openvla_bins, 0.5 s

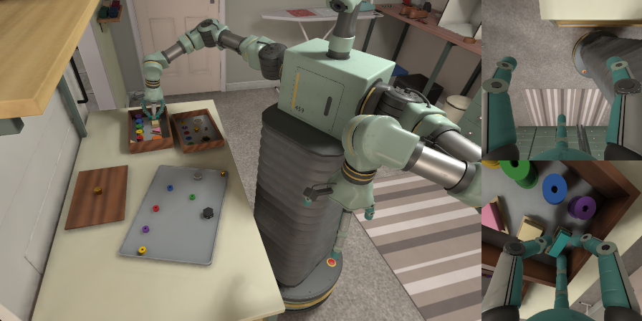R -408 -215 1324, -18 74 65, -27 -67 69, 35, tips 0 -26 147, 22 13 147, -22 12 147. L 219 139 644, -3 75 66, -69 -49 53, 142, tips 0 82 147, 71 -41 147, -71 -41 147. Base. Camera 764, 3 -75 -66

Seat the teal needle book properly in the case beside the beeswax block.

128 128 128 128 128 128 17 128 134 128 123 125 128 134 124 128 128 128 128 128 128 128 255 128 128 128 128 128 128 128 128 128 128 128 128
